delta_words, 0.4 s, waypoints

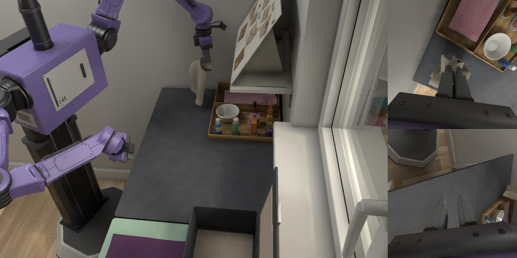R -301 933 960, 9 82 56, 12 -57 81, 23. L -3 839 1423, 4 100 0, 18 0 -98, 8. Base. Camera 1829, -5 66 75, 100 7 0

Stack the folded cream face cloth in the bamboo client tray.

R right 0 L right 42 down 34 near 1 tipaway 4 cw 4 tipright 27 close 2 B500500500
